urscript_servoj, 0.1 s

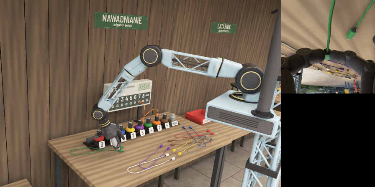R joints -19 79 4 68 -21 62 84, 704 173 70, -32 -39 -86, 67 -74 8, 7, tips 0 -18 157, 30 95 177, 0 13 159, -30 95 176. Torso joints 779. Camera -219 1374 868, 53 -80 -28, -82 -57 8
servoj([-0.3263, 1.3780, 0.0652, 1.1900, -0.3621, 1.0764, 1.4612])
rq_move(243)
set_thumb([0.000, -0.018, 0.157])
set_index([0.030, 0.095, 0.177])
set_middle([0.000, 0.013, 0.159])
set_ring([-0.030, 0.095, 0.176])
set_torso([0.779])

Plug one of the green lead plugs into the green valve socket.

servoj([-0.3101, 1.2506, 0.0912, 1.3101, -0.4116, 1.0723, 1.4168])
rq_move(255)
set_thumb([0.000, -0.001, 0.147])
set_middle([0.000, -0.014, 0.142])
set_ring([-0.030, 0.096, 0.176])
set_torso([0.775])
